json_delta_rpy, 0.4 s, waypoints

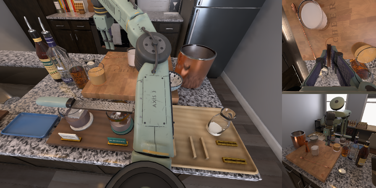R 833 222 187, 15 0 -99, -98 14 -15, 11. Base. Head 5 45. Camera 239 8 428, 70 6 -71, 9 -100 0

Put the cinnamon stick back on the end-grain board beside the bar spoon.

{"arm": {"position": {"x": -2.5, "y": 0.9, "z": 1.9}, "rotation": {"roll": 0.0, "pitch": -0.2, "yaw": 0.0}, "grip": 0.00}, "base": {"forward": 74.8, "left": -2.4, "turn_left": 0.2}, "head": {"pan": 0.6, "tilt": -0.6}}
